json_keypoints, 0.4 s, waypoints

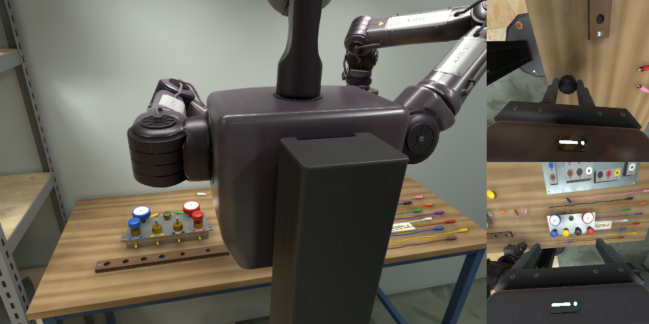R 405 -315 343, 0 0 -100, 0 -100 0, 110. L 270 -35 54, 0 0 -100, 98 -21 0, 34. Base. Camera -454 194 673, 89 -19 -42, -20 -98 1
{"right": {"points": [405.5, -315.4, 463.4, 405.3, -250.2, 343.6, 405.2, -380.2, 343.3]}, "left": {"points": [269.6, -34.3, 173.6, 296.3, -40.3, 53.6, 243.1, -29.1, 53.5]}, "base": [0.0, 0.0, 0.000]}

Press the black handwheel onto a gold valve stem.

{"right": {"points": [405.3, -315.4, 463.4, 405.2, -250.3, 343.5, 405.1, -380.3, 343.4]}, "left": {"points": [298.9, 10.2, 237.6, 320.3, 5.5, 117.7, 277.8, 14.4, 117.6]}}
